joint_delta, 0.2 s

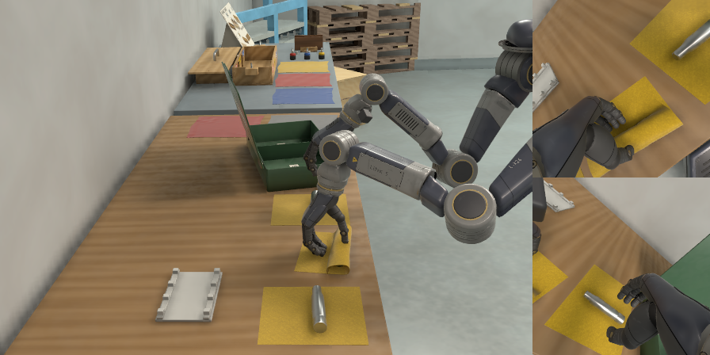R joints -23 42 16 92 -15 -95 1, 575 -117 952, -1 0 -100, 100 0 -1, 50, tips 15 14 124, 21 79 126, 4 79 125, -12 80 122, -28 81 109. L joints 18 61 -58 64 45 -91 27, 569 115 867, -43 5 -90, -90 10 43, 39, tips 15 -21 124, 21 -74 125, 4 -75 125, -13 -74 122, -28 -77 109. Torso joints 564. Base. Camera 621 1350 1542, 7 -92 -38, -100 -6 -4

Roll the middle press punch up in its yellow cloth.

R500500500501500500500501t500500500i500500500m500500500r500500500l501500500 L529486477553489520523505t500503500i500498500m500498500r500498500l500498500 B500500500
